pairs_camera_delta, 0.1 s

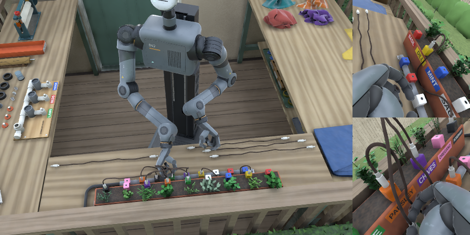R -20 283 1488, 57 82 4, -81 57 -13, 0, tips 17 35 108, 24 53 108, 6 44 64, -13 41 57. L 156 159 1504, -23 97 -7, -96 -24 -17, 8, tips 17 -29 107, 25 -63 109, 6 -44 75, -13 -40 66. Base. Camera 1412, -3 -61 -80

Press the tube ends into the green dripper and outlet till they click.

R: position x=-1 y=+2 z=+4 rotation rx=+0.8 ry=+0.0 rz=+0.5 grip=+1 thumb thumb_x=+2 thumb_y=+7 thumb_z=-3 index index_x=+0 index_y=-7 index_z=-3 middle middle_x=+0 middle_y=+1 middle_z=-1 ring ring_x=+0 ring_y=+1 ring_z=-1 | L: position x=+0 y=+2 z=-1 rotation rx=+0.1 ry=+0.0 rz=-0.1 grip=-1 thumb thumb_x=+0 thumb_y=+0 thumb_z=+0 index index_x=+0 index_y=+0 index_z=+0 middle middle_x=+0 middle_y=+0 middle_z=+0 ring ring_x=+0 ring_y=+0 ring_z=+0 | base forward=+0 left=+0 turn_left=+0.0
